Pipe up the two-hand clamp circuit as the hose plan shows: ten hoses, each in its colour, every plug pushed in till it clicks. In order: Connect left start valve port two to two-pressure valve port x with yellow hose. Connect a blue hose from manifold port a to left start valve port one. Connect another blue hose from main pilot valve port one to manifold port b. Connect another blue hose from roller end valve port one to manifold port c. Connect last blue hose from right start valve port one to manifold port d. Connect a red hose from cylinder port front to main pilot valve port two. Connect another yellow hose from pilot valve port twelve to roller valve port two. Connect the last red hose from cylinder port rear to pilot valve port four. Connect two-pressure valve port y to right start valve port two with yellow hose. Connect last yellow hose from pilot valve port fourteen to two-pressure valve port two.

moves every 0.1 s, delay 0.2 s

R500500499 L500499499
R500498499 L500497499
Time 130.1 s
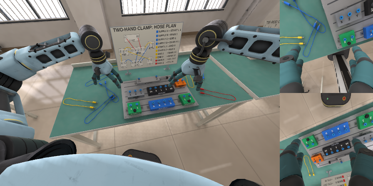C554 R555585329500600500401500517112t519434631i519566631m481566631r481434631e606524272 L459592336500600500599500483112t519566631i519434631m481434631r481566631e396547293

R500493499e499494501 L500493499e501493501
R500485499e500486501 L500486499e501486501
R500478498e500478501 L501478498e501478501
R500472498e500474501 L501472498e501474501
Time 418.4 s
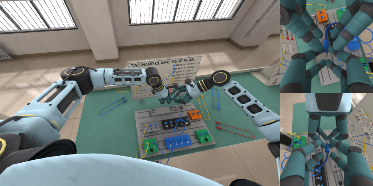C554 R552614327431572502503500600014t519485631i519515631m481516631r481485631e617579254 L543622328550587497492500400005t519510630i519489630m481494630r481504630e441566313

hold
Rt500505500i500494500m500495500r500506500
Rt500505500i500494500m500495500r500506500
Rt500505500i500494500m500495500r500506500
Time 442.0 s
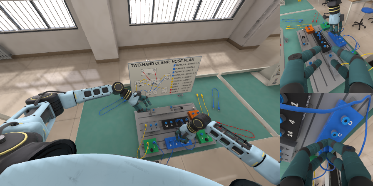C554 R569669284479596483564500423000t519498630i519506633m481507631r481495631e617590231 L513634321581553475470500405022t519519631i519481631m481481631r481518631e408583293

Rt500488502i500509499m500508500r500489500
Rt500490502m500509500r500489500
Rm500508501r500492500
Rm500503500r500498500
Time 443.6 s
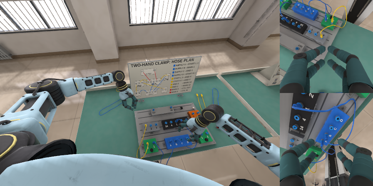C554 R572648287479596483564501423052t519466631i519534631m481534631r481466631e620586229 L483639324526587457412502452000t519509630i519493630m481490629r481508630e410571301

R512478519 L428531510514545503500t500486493i500520488m500520489r500480489
R521481532 L428537511509543501500t500501501i500499501m500499501r500501501
R529484544 L429541512504541501500t500504501i500495502m500496502r500505502
R537485555 L431544513501539502500t500504501i500494502r500505502
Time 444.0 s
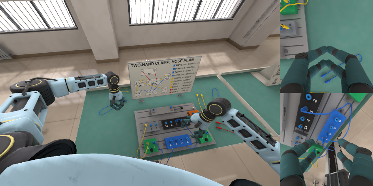C554 R576639292479596483564500423052t519466631i519534631m481534631r481466631e620586233 L457649328500595470400501505000t519506629i519495629m481494629r481505629e402569297

R540486561 L433546514499538502500t500502501i500496501e501508498
R539487559 L438546514499535502500
R535488553 L444544512500532502500i500500501m500500501r500500501
R527490540 L455541509501526501500t500499500
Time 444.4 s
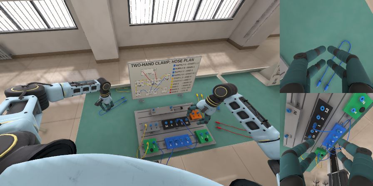C554 R590633315478596482564500423052t519466631i519534631m481534631r481466631e615587249 L430667333484595474417501555004t519510631i519490631m481490630r481510631e402572294

R519493527 L465539504502519500500
R511496514 L478533501502512500500
L487527498502507500500
L493522497502503500500
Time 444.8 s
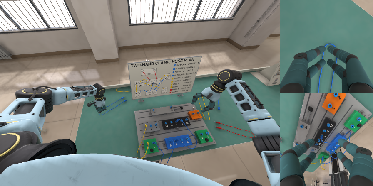C554 R598631326478596482564500423052t519466631i519534631m481534631r481466631e611584259 L417679335478595479433501574003t519510631i519490632m481490631r481509631e405577294

L495518496
L497511497
L498505498
hold
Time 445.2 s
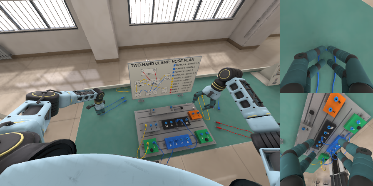C554 R598630327479596483564500423052t519466631i519534631m481534631r481466631e611584260 L414687335478596481435500576003t519509631i519490632m481491631r481509631e407581294

hold
L500500490498500503500r500501500
L501499480495500506500
L501499467493500508500
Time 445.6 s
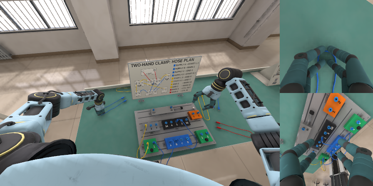C554 R598630327479596483564500423052t519466631i519534631m481534631r481466631e611584260 L414688334477595481436500576003t519509631i519490632m481491631r481509631e407581294

L502499457493500508500m500499500e494496497
L504499450495500506500
L507500447
L513500448
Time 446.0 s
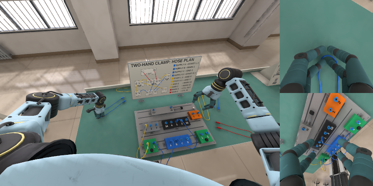C554 R598631327479596483564500423052t519466631i519534631m481534631r481466631e611584260 L414688323469592475436499577003t519509631i519491632m481491631r481510631e404580292

L519500449r500500499
L523500451
L525500452
L526500453
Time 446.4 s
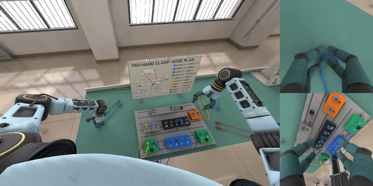C554 R598631327479596483564500423052t519466631i519534631m481534631r481466631e611584260 L421688303467591474436499577003t519509631i519491632m481491631r481510631e399579288

L527500453r500500501
L528500455
L528500458
L523500465
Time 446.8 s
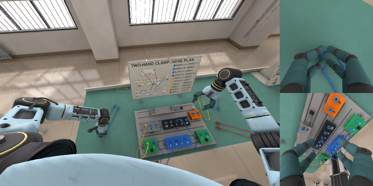C554 R598631327479596483564500423052t519466631i519534631m481534631r481466631e611584260 L430688289467591474436499577003t519509631i519491632m481491631r481510631e399582286

L518500473e508507502
L510500484
hold
hold
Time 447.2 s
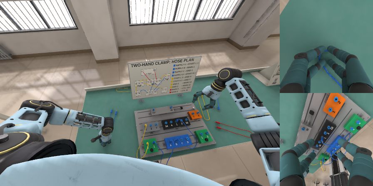C554 R598631327479596483564500423052t519466631i519534631m481534631r481466631e611584260 L438688277467591473436499577003t519509631i519491632m481491631r481510631e401585286

L500500499
hold
R499499499500499500500t500506500i500494500m500494500r500506500 L500499499
R493497499501495499500t500512500i500488500m500488500r500512500 L500492499
R485494500503489497500t500512500i500488500m500488500r500512500 L500483500t500506500i500494499m500494500r500505499
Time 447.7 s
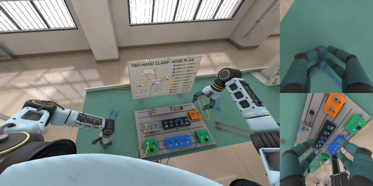C554 R598631327479596483564500424050t519467631i519533631m481534631r481467631e611584260 L439688276468591473436500577003t519509631i519491632m481491631r481510631e402585286

R472490500505479495500t500512500i500487500m500487500r500512500 L500471505501497499500t500510500i500490500m500490500r500509500
R461486499507470494500t500504499i500494499m500494499r500505499e498498506 L501463512503494497500
R451482499510462494500t500515495i500477491m500477491r500522492e500493507 L503463530507486493500r500506500
R444481497512457494500t500504500i500496500m500495500r500505500e500491509 L506469549510478490500i500498500m500498500
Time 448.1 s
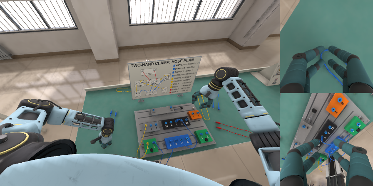C554 R592629328486598484577500436024t519480631i519521632m481521632r481479631e610584261 L439681277469591473434500575015t519516631i519485631m481485631r481515631e397580285

R441480496514455496500t500510497i500484494m500484494r500516494e501487510 L508479563512472489500
R440480495514454498500t500497502i500506503m500506503r500495503e499490510 L510487570514470490500
R440480493516454500500e497495508 L512495573514471492500
R440480492517455502500e496499506 L513500573513472494500
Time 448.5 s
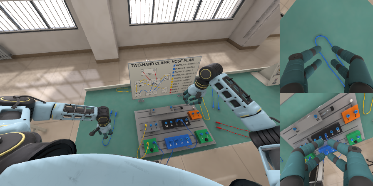C554 R570621327500600498600500491001t519489629i519507628m481507628r481492628e611580264 L442670298488597480414500551022t519519631i519481631m481481631r481519631e392572284

R440480490520456506500t500498501m500504502 L513505572512473496500
R440481489522457510500i500502501 L513509568511475497500
R441482488524460515500 L512515559510479498500
R443484487525463519500e505515480 L510519548508483499500
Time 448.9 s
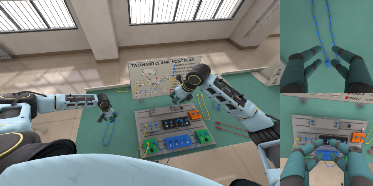C554 R551615325493598517592500539013t519485631i519514631m481515631r481485631e610581265 L446671322498600491403500523022t519519631i519481631m481481631r481519631e398574289

R446485487526467524500 L507521532506489500500
R449487488527471529500 L504520519504494500500
R454490489524475531500 L502513508
R460492491520479530500 L501506502502499500500
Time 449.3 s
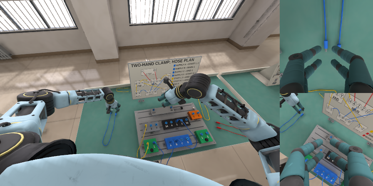C554 R530609321459584535566500575014t519485631i519515631m481515631r481485631e612586256 L449678338500600498400500503022t519519631i519481631m481481631r481519631e406580293

R471494494515484524500
R480496496510489518500
R489498498506494511500
hold
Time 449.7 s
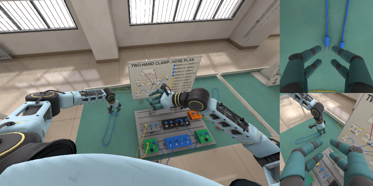C554 R514605318424554536543500590014t519485631i519515631m481515631r481485631e613590249 L449681340500600500400500502022t519519631i519481631m481481631r481519631e407581294

hold
hold
hold
hold
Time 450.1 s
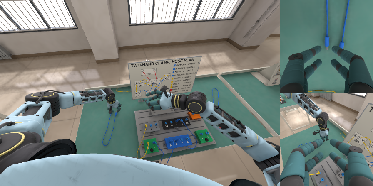C554 R513605318421550536541500591014t519485631i519515631m481515631r481485631e613591247 L449681340500600500400500502022t519519631i519481631m481481631r481519631e407581294

L500508499500501500500
L499516499
L500520499500501500500
L500518499e511507503
L500515499
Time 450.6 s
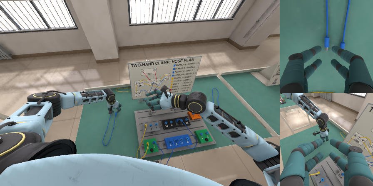C554 R513605318421550536541500591014t519485631i519515631m481515631r481485631e613591247 L449685340500600500400500503022t519519631i519481631m481481631r481519631e409583294

L500512498t500495500i500506500m500505500r500495500
L500507499
Lt500495500i500506500m500505500
Lt500495500i500506500m500505500r500495500
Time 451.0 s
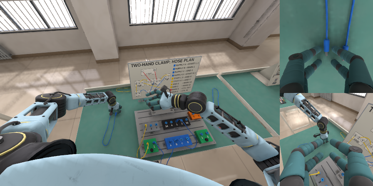C554 R513605318421550536541500591014t519485631i519515631m481515631r481485631e613591247 L449690340500600500400500503018t519517631i519483631m481483631r481517631e412585295

Lt500495500i500506500m500505500r500495500
Lt500495500i500506500m500505500r500495500
Lt500501500i500501500m500505500r500495500
Li500501499m500505500r500495500
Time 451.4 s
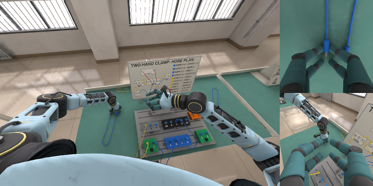C554 R513605318421550536541500591014t519485631i519515631m481515631r481485631e612591248 L449690340500600500400500503009t519512631i519487632m481489631r481512631e411585295

Lm500505500r500495500
Lt500496498i500507497m500504498r500496498
Lt500489496i500517493m500513493r500487493
Lt500482492i500526487m500523486r500478486
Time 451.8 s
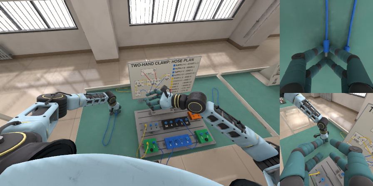C554 R513605318421550536541500591014t519485631i519515631m481515631r481485631e612591248 L449690340500600500400500503010t519513631i519487631m481493631r481507631e412585295

L499500498t500481491i500528485m500525484r500475484
L499493498
L500483498
L501470499500497500500
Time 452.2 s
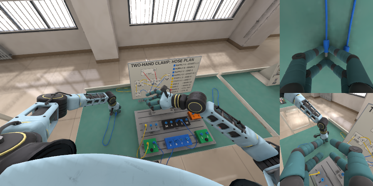C554 R513605318421550536541500591014t519485631i519515631m481515631r481485631e612591247 L449689340500600500400500503005t519510630i519489631m481495630r481505630e411585295

L503460499499493500500
L509452498497481500500
R499500499 L514447498495470499500
R495505502 L518449498495460499500
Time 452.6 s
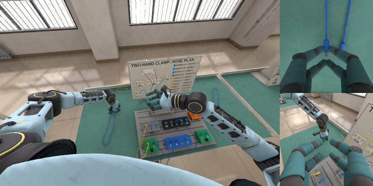C554 R513605318421550536541500591014t519485631i519515631m481515631r481485631e613591247 L449679340500600500400500497005t519510630i519489631m481495630r481505630e406579294

R488511505 L519454499495456498500e496486504
R478520509 L520458500494454497500
R469528514 L520460501493454495500
R460536518 L519464500492458492500
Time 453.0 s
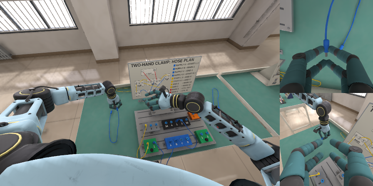C554 R510608319421550536541500591014t519485631i519515631m481515631r481485631e609594250 L455662339503600495413500451005t519510630i519489631m481495630r481505630e403574295

R454541520 L517468500491464490500
R454540519 L514475499492473490500
R459536517 L510482499494481492500
R470527513 L505490499497490495500
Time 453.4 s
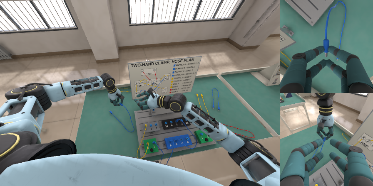C554 R494623327421550535541500591014t519485631i519515631m481515631r481485631e594602256 L463648340518598490450500413005t519510630i519489631m481495630r481505630e401572294

R480519509
R489511504 L502498499500499499500
hold
hold
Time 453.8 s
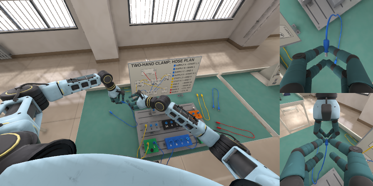C554 R485631330421550535541500591014t519485631i519515631m481515631r481485631e586605260 L465646340524597489458500409005t519510630i519489631m481495630r481505630e400571293

hold
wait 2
R502499498
L502499499
hold
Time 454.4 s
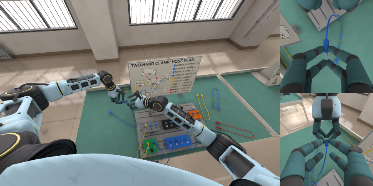C554 R484631331421550536541500591014t519485631i519515631m481515631r481485631e585605260 L465646340524597489459500409005t519510630i519489631m481495630r481505630e400571293

hold
hold
R496504501
R491508503
R486513506
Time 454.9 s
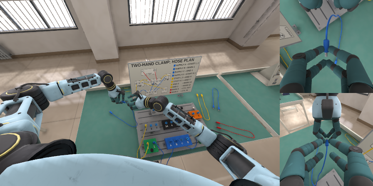C554 R484631331421550536541500591014t519485631i519515631m481515631r481485631e585605260 L465646340524597489458500409005t519510630i519489631m481495630r481505630e400571293

R484516507e483499511
R485515506e484499510
R488512505500500499500
R491509503
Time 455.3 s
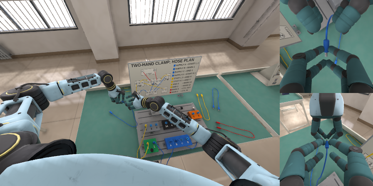C554 R479637334421550536541500591014t519485631i519515631m481515631r481485631e579606263 L465646340524597489458500409005t519510630i519489631m481495630r481505630e400571293

R493507503 L501499498
hold
hold
R500500499
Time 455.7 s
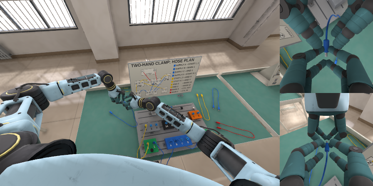C554 R475640335421551535541500591014t519485631i519515631m481515631r481485631e576606264 L465646340524597489458500409005t519510630i519489631m481495630r481505630e400571293

Rt500504500i500495500m500495500r500504500
hold
Rt500504500i500495500m500495500r500504500
Rt500505500i500495500m500495500r500504500
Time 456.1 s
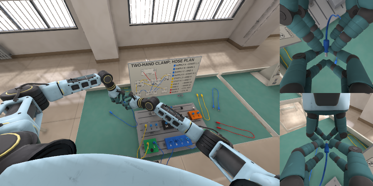C554 R475640335421551536541500591009t519488631i519512631m481512631r481487631e575606264 L465646340524597489458500409005t519510630i519489631m481495630r481505630e400571293

Ri500495500m500495500r500504500
Rt500505500i500495500m500495500r500504500
Rt500505500i500495500m500494500r500505500
Rt500505500i500495500m500493499r500505500
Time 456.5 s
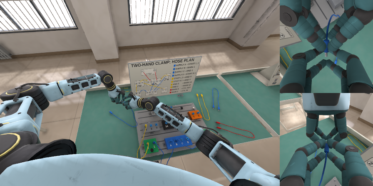C554 R475640335421551536541500591000t519493631i519507631m481508632r481491631e575606264 L465646340524597489458500409005t519510630i519489631m481495630r481505630e400571293

Rt500505500i500494500m500492499r500506500
Rt500503499i500496498m500495498r500504498
Rt500511495i500482491m500481491r500518492
Rt500523486i500466476m500465476r500535477
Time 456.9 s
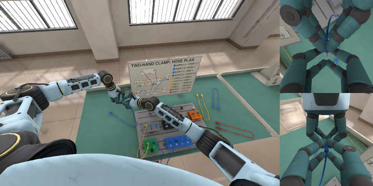C554 R475640335422551536541500591000t519494632i519507633m481508633r481490633e575606264 L465646340524597489458500409005t519511630i519489631m481495630r481505630e400571293

Rt500532476i500455459m500454458r500547460
Rt500534473i500453454m500452452r500548454
Rt500533474
Rt500532475
hold
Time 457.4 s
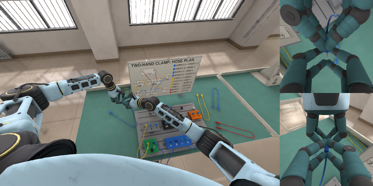C554 R475640335422551536541500591000t519497630i519506632m481506632r481492632e575606264 L465646340524597489458500409005t519511630i519489631m481495630r481505630e400571293

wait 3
Lt500490496i500516493m500514493r500486493
Lt500499500i500502500m500501500r500499500
Lt500502500i500498500m500498500r500502500
Lt500504500i500496500m500496500r500504500
Lt500507500i500493500m500490500r500510500
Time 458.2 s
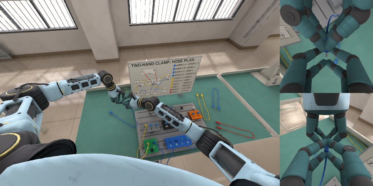C554 R475640335422551536541500591000t519497630i519506632m481506632r481492632e575606264 L465646340524597489458500409009t519513631i519487631m481493631r481507630e400571293

Lt500509500i500492499m500490500r500510500
Lt500505501i500496500m500491501r500509501
Lt500501500
L498497500
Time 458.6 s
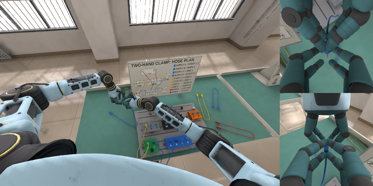C554 R475640335421551536541500591000t519497630i519506632m481506632r481492632e575606264 L465646340524597489458500409024t519520631i519480631m481483631r481517631e400571293

L492491502
L483490505501501501500m500499500r500501500
L472497506502503503500
L464514505503506506500
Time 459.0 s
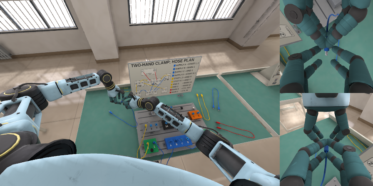C554 R475640335421551536541500591000t519497630i519506632m481506632r481492632e575606264 L461643341523597490458501409022t519519631i519481631m481482631r481518631e399570292

L459536501504509509500
L457552498506511511500e500509496
L458560496507512512500e502511496
L460560495507511511500e504513497
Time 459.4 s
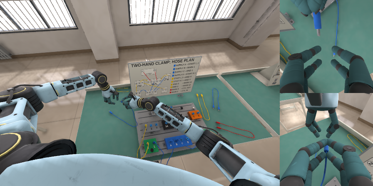C554 R475640335421551536541500591000t519497630i519506632m481506632r481492632e575606264 L448654342514599492450500414022t519519631i519481631m481481631r481519631e397571290

L466555495507509509500
L474546496506507506500
L483535497504505504500
L491524498
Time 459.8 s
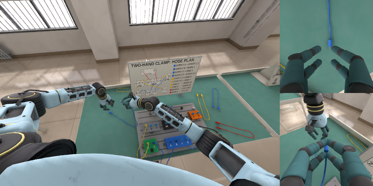C554 R475641335421551536541500591000t519497630i519506632m481506632r481492632e575606264 L434676341502600499439500421022t519519631i519481631m481481631r481519631e399576289

L496513499
L500504499
hold
hold
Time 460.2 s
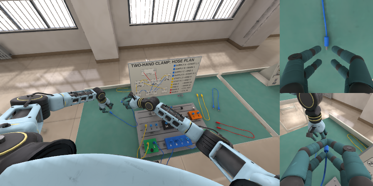C554 R475641335421551536541500591000t519497630i519506632m481506632r481492632e575606264 L432681341500600500438500422022t519519631i519481631m481481631r481519631e400579289

hold
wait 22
L500507499
L500516498500499500500
L500520498
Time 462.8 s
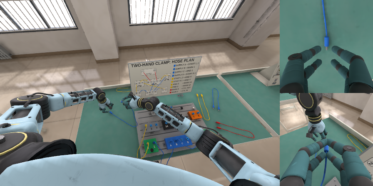C554 R475641335421551536541500591000t519497630i519506632m481506632r481492632e575606264 L432682341500600500438500422022t519519631i519481631m481481631r481519631e401579289

L501518498
L501515499
L500512498t500495500i500505500m500505500r500495500
L501507499
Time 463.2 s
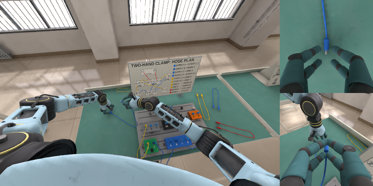C554 R475641335421551536541500591000t519497630i519506632m481506632r481492632e575606264 L432689340500600499439500421022t519519631i519481631m481481631r481519631e404583289

Li500505500m500505500r500495500
Lt500495500i500505500m500505500r500495500
Lt500495500i500505500m500505500r500495500
Li500505500m500505500r500495500
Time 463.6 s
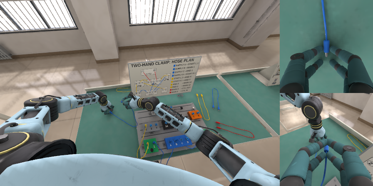C554 R475641335421551536541500591000t519497630i519506632m481506632r481492632e575606265 L432690341500600500439500421011t519513631i519486631m481486631r481514631e405584290

Lt500501500i500501500m500505500r500495500
Lm500505500r500495500
Lm500505500r500495500
Lt500499500i500501500m500503500r500497500
